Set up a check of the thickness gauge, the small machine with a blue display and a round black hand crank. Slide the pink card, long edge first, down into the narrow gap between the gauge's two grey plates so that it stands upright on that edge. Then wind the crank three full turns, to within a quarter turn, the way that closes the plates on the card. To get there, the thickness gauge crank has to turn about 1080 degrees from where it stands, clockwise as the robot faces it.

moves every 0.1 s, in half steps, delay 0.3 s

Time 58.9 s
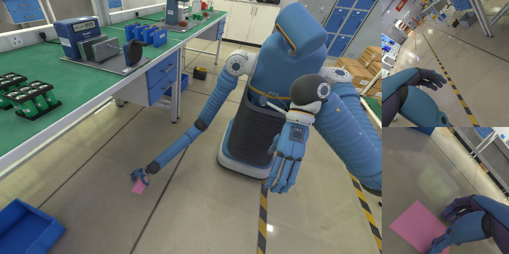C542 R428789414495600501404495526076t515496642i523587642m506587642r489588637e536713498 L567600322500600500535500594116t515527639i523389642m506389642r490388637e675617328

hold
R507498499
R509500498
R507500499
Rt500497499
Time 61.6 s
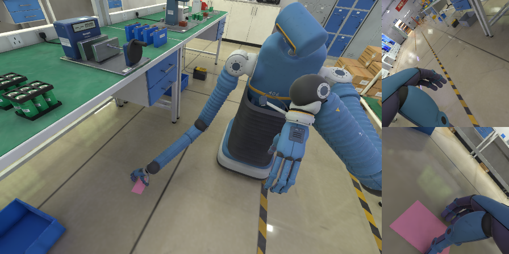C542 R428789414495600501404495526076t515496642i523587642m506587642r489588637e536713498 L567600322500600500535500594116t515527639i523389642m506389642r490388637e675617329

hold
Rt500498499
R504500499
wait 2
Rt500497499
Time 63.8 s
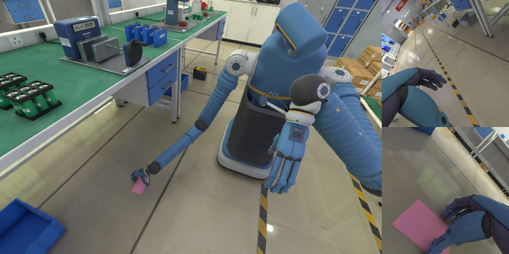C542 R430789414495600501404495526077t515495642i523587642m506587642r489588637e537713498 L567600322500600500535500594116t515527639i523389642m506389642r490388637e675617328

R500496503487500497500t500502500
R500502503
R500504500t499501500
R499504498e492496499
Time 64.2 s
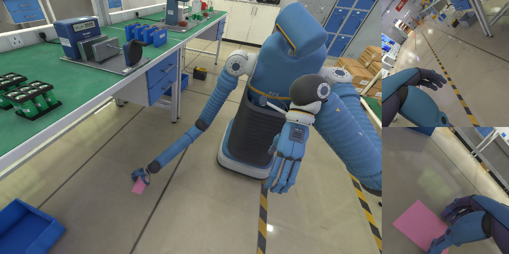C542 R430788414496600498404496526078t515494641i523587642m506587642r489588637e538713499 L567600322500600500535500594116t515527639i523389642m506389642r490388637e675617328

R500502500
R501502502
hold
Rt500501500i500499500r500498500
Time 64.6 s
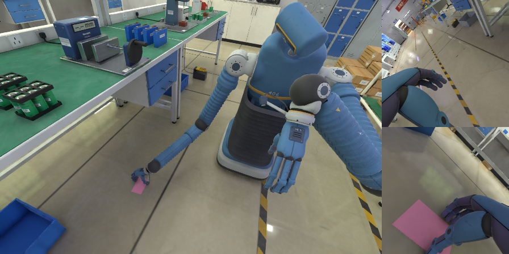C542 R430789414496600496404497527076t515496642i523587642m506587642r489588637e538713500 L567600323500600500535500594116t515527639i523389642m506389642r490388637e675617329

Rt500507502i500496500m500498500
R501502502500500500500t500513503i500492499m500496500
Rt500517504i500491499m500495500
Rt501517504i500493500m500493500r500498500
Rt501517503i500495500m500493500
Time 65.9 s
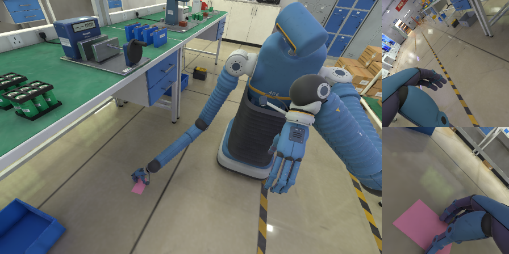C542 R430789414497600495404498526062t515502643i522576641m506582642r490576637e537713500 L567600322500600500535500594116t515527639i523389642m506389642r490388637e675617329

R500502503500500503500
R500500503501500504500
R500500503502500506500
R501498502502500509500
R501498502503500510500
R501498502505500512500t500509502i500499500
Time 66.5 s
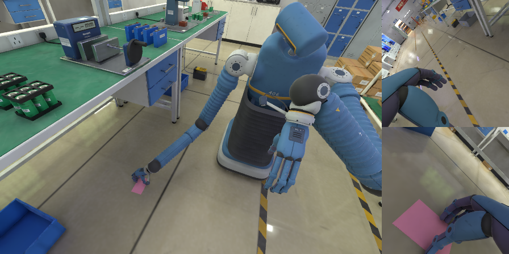C542 R430789414496600495404497526063t515502643i523577641m506582642r490576637e538713501 L567600322500600500535500594116t515527639i523389642m506389642r490388637e675617329

R501496502503500513500t500501500i500502501r500504500
R503496500503500513500
R503496500504500515500
R504496502506500516500t501502500
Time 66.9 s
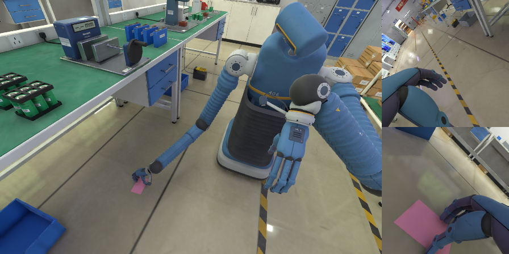C542 R430788414490599497404491526060t515502643i523577641m506579642r490576637e539714501 L567600322500600500535500594116t515527639i523389642m506389642r490388637e675617329

R504498502504500515500
R503498500502500512500
hold
R500500503501500504500
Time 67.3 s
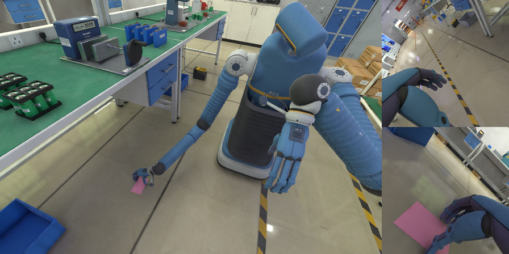C542 R431787414481598500405481526062t515502643i523579642m506579642r489580637e541714501 L567600323500600500535500594116t515527639i523389642m506389642r490388637e675617329

hold
Rt501502501
R498500501t500501500i500502499m500502500r500502500
R498496501t500496500i500506500m500506501r500506500
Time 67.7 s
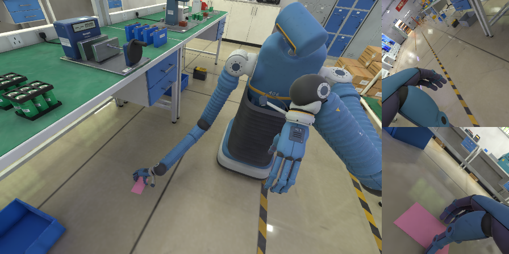C542 R431787414477597500406478525062t515502643i523579642m506579642r489580637e542714502 L567600322500600500535500594116t515527639i523389642m506389642r490388637e675617329

R498492501t500495499i500507500m500507500r500507500
R497492503499498498500t501494499r500505500
R497494503495498497500t500495499m500502500
R496494501489496493500
R496496501487494490500t499500500
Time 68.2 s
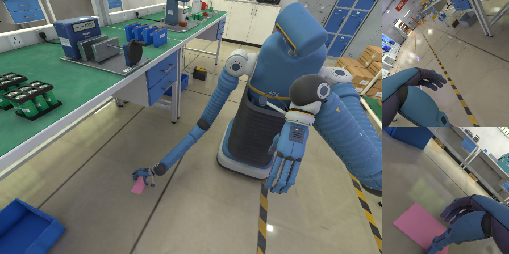C542 R430786414477597500406478525071t515499643i523585642m506585642r489586637e542714502 L567600322500600500535500594116t515527639i523389642m506389642r490388637e675617329

R493496504486492486500t500501500
R493498504484492484500
R495496504485494489500
R497496503491496492500
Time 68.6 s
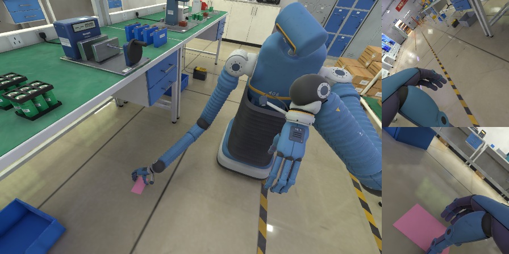C542 R430787414483598492404486523076t515496642i523586642m506586642r489587637e541714504 L567600322500600500535500594116t515527639i523389642m506389642r490388637e675617329

R498496501493498495500
R497496500495498497500
R498500501
R500502500
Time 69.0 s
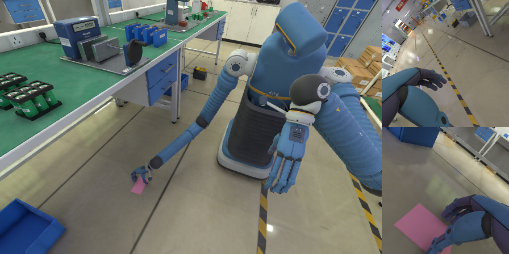C542 R429787414492598484402495520075t515496642i523586642m506586642r489587637e539713508 L567600322500600500535500594116t515527639i523389642m506389642r490388637e675617329

R501506502
R501506502
R500504500
R502502499
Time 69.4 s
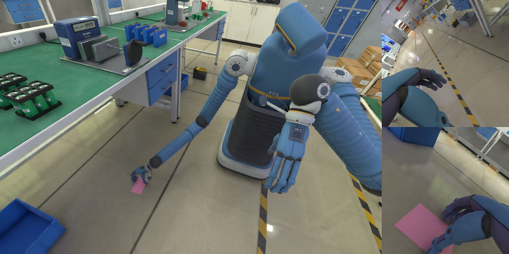C542 R429788414493598482402497520075t515496642i523586642m506586642r489587637e539713509 L567600322500600500535500594116t515527639i523389642m506389642r490388637e675617329

hold
Rt500501500
hold
hold
Rr500498500
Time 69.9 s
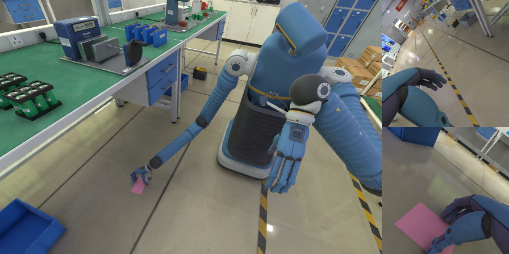C542 R429789414493598482402496520075t515496642i523586642m506586642r489587637e539713508 L567600323500600500535500594116t515527639i523389642m506389642r490388637e675617329

Rt500507502i500496500m500498500
Rt500513503i500493499m500496500
Rt500517504i500491499m500495500
Rt500517503i500493499m500494500r500498500
Rt500516503i500494500m500493500
Rt501516503i500495500m500494500r500496500
R498502501t500510501i500499500r500493500
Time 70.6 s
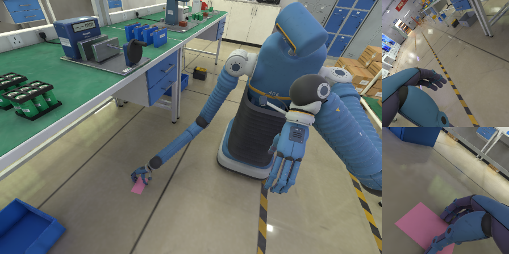C542 R429789414493598482402496520067t515501643i523579641m506585642r489585637e539713508 L567600322500600500535500594116t515527639i523389642m506389642r490388637e675617329

Rt500504501i500503501m500496500
hold
Rt500504501i500503500
hold
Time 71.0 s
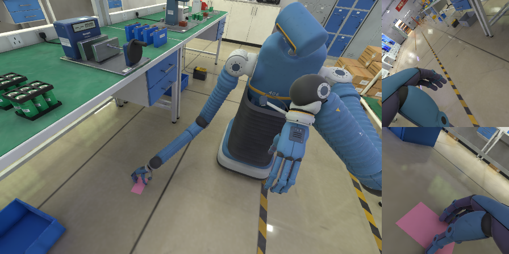C542 R429789414493598482402497520058t515505644i523573641m506583642r490581637e539713508 L567600322500600500535500594116t515527639i523389642m506389642r490388637e675617329

hold
R500502500504500499500
R502502499509500498500
R500502497510500499500
R500502497510500499500
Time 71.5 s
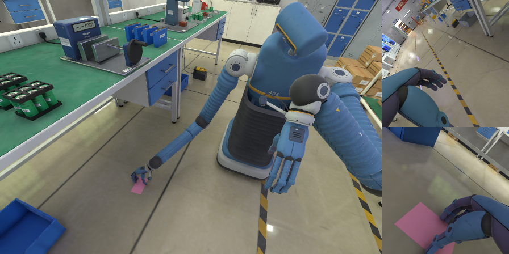C542 R429789414493598482402497520061t515503643i523577642m506582642r490577637e539713508 L567600323500600500535500594116t515527639i523389642m506389642r490388637e675617329

hold
R503502500503500503500
R503502500501500504500
R501502502501500504500
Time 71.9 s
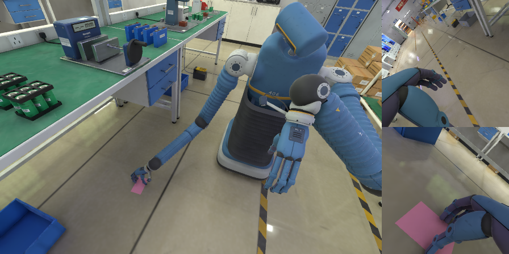C542 R429789413494599488402497519061t515503643i523577641m506582642r490577637e537713506 L567600322500600500535500594116t515527639i523389642m506389642r490388637e675617329

R501502502501500504500
R501502502502500506500t501500500i500502501r500503500
R503502500502500506500
R504500502502500506500r500503500
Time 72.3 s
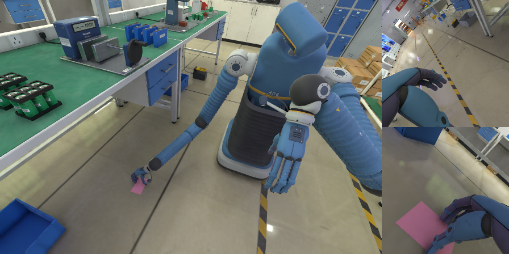C542 R429789413493599489402495519060t514503643i523577641m506580642r490577637e537713505 L567600322500600500535500594116t515527639i523389642m506389642r490388637e675617329

R504500502502500509500
R503500500502500509500
R503500500502500509500e500500500
R503500500502500509500
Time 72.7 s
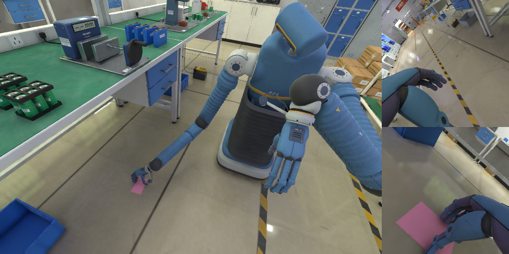C542 R429788413491599490402493519061t515503643i523579642m506580642r489580637e538713506 L567600322500600500535500594116t515527639i523389642m506389642r490388637e675617329

hold
hold
hold
R500496503
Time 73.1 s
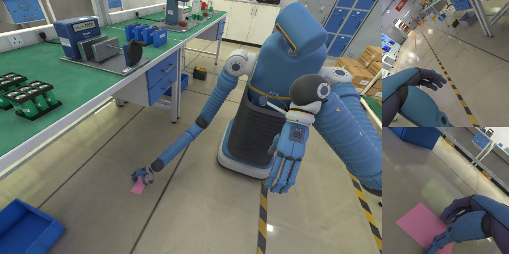C542 R429788413486599491403488519062t515503643i523579642m506580642r489580637e539713506 L567600323500600500535500594116t515527639i523389642m506389642r490388637e675617329

R500492503
R498490501500502497500
R499490498499502493500t500501500
R496490498497504487500
R494492499495506481500
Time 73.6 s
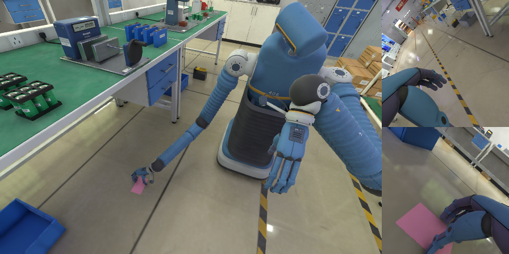C542 R429788413485598491403487519062t515503643i523579642m506580642r489580637e539713507 L567600322500600500535500594116t515527639i523389642m506389642r490388637e675617329

R493490498494506477500t500499500
R495490497492506475500
R496490498493504480500
R497494500496504485500
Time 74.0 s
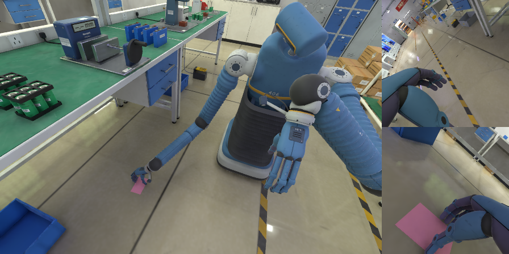C542 R429787413494599489403497522060t515504643i523579642m506579642r489580637e537713505 L567600322500600500535500594116t515527639i523389642m506389642r490388637e675617329

R497494500499502490500
R499494498499502493500
R500498500
R500504500
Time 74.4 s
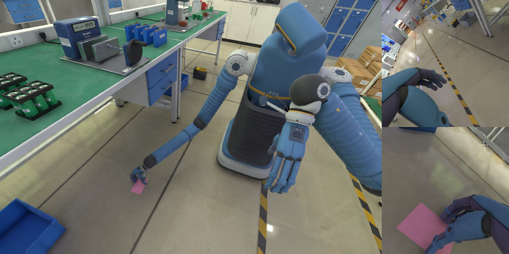C542 R429786412508598484404512525062t515503643i523579642m506579642r489580637e534712502 L567600322500600500535500594116t515527639i523389642m506389642r490388637e675617329

R498506501
R500506500
R501502502
hold
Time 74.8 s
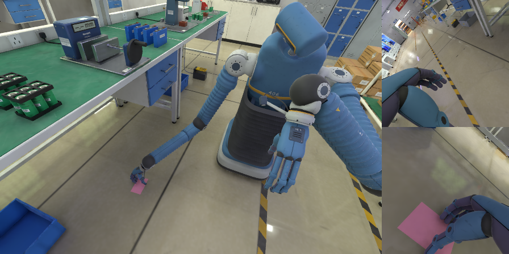C542 R429786412511598484405515526062t515503643i523579642m506579642r489580637e533712500 L567600322500600500535500594116t515527639i523389642m506389642r490388637e675617329

Rm500501501
hold
hold
R500500500m500501502
R498500501
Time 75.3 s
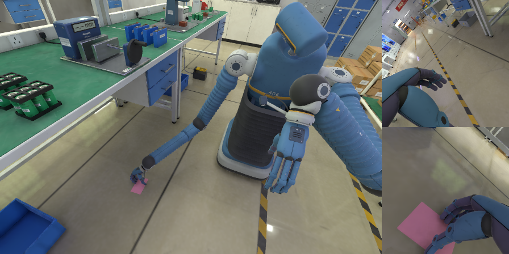C542 R429787412511598484405515526061t515503643i523579642m506579641r489580637e533712500 L567600322500600500535500594116t515527639i523389642m506389642r490388637e675617329

Rm500502502
hold
R501500502m500504502
hold
Rm500505502
hold
R500500503m500506502
hold
Rm500507502
hold
Rm500507502
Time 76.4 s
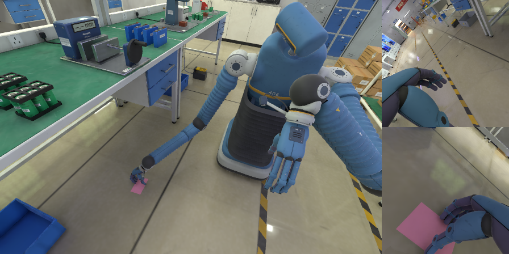C542 R428787412511598484405515526060t515503643i523579642m506577642r489580637e533712500 L567600322500600500535500594116t515527639i523389642m506389642r490388637e675617329

Rm500507502
hold
Rm500507502
hold
hold
hold
R498502501
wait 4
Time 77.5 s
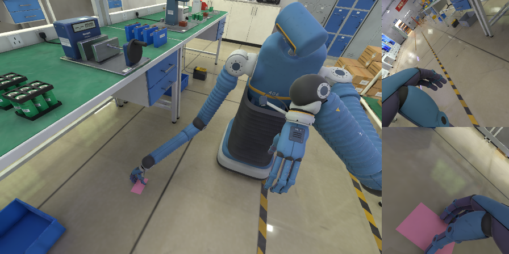C542 R428787412511598484405515526062t515503643i523579642m506580642r489580637e533712500 L567600322500600500535500594116t515527639i523389642m506389642r490388637e675617329

hold
hold
R498500501
hold
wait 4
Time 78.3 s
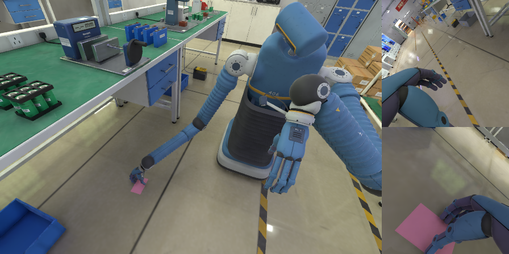C542 R427787412511598484405515526062t515503643i523579642m506580642r489580637e532711500 L567600322500600500535500594116t515527639i523389642m506389642r490388637e675617329

hold
hold
R500502503
hold
hold
Rm500506503
hold
hold
R500502503
Rm500506502
hold
hold
R498502501
Rm500507502
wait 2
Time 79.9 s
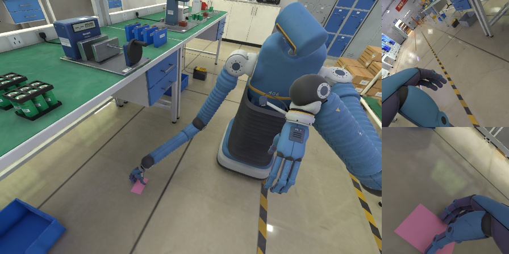C542 R427787412511598484405514526061t515503643i523579642m506579642r489580637e532711500 L567600322500600500535500594116t515527639i523389642m506389642r490388637e675617329

R500502503m500508502
hold
Rm500509502
R500500503
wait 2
R498500501m500508502
R497500503
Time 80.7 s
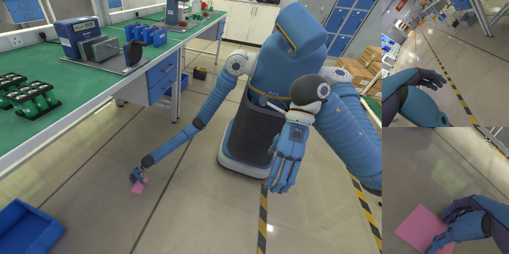C542 R427787412511598484405515526062t515503643i523579642m506580642r489580637e532711500 L567600322500600500535500594116t515527639i523389642m506389642r490388637e675617329

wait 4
R497500503
hold
hold
hold
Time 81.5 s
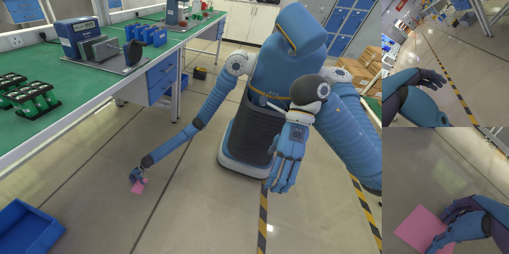C542 R426787412511598484405515526061t515503643i523579642m506579642r489580637e532711500 L567600322500600500535500594116t515527639i523389642m506389642r490388637e675617329

R500494503
R501490502
R507490499
R510492497500500503500
R509496498m501500500
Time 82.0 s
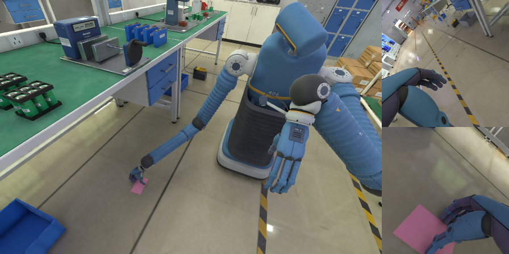C542 R426787413511598484405515526062t515503643i523579642m506581642r489580637e532711500 L567600322500600500535500594116t515527639i523389642m506389642r490388637e675617329

R504500499m500494499
R503504500m500493498
R503506500m499493498
R501508502m500495499
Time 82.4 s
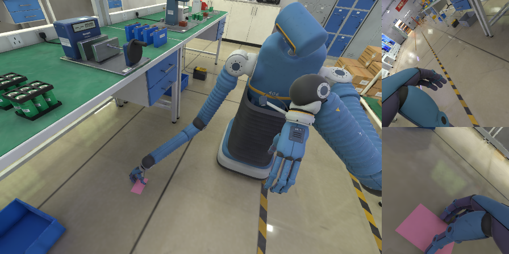C542 R428786412510598484404514526066t515503643i523579642m506588644r489580637e533712500 L567600322500600500535500594116t515527639i523389642m506389642r490388637e675617329

R501508502
R503508500m500496501
hold
hold
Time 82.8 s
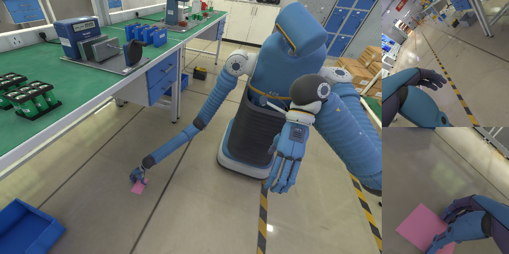C542 R428787412509598484404513526062t515503643i523579642m506581641r489580637e533712500 L567600323500600500535500594116t515527639i523389642m506389642r490388637e675617329

hold
R503504500498500494500m499498502
R498502501498500491500
R501504502498500491500i501502500
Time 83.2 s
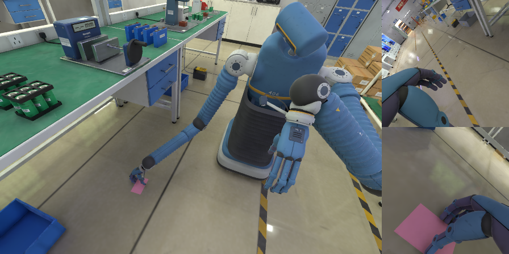C542 R427788412509598485404512526061t515503643i523579642m506579641r489580637e533712500 L567600323500600500535500594116t515527639i523389642m506389642r490388637e675617329

R503504500
Rm500500503
hold
hold
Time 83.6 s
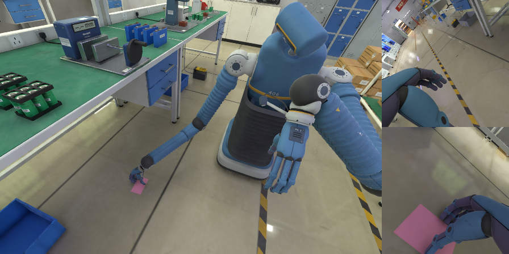C542 R427787412512598484405516526061t515503643i523579642m506578641r489580637e532711500 L567600322500600500535500594116t515527639i523389642m506389642r490388637e675617329

R504504502498500494500i499500500m500501503
R501504502498500491500i499499500m500502503
hold
Rm499503502
Rm499504502
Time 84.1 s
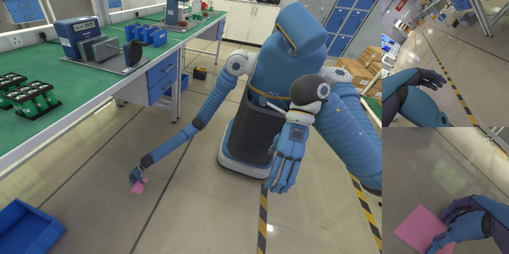C542 R426787412513598484405517526061t515503643i523580642m506577642r489580637e531711500 L567600323500600500535500594116t515527639i523389642m506389642r490388637e675617329

Rm499505502
hold
R503504500498500494500m499505503
R501504502496500493500m500506503
hold
Rm500507503
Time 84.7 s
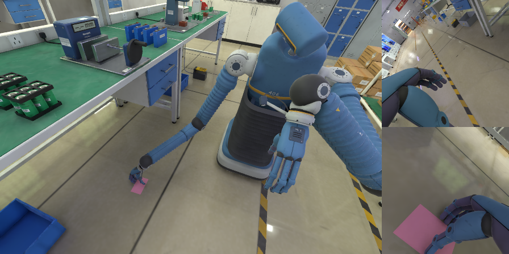C542 R426787412515598484405518526061t515503643i523580642m506577642r489580637e531711499 L567600322500600500535500594116t515527639i523389642m506389642r490388637e675617329

Rm500508503
Ri501500500
R503504500499500496500m500509503
R501504502498500494500
R500504503499500493500m500510503
R500504503498500494500
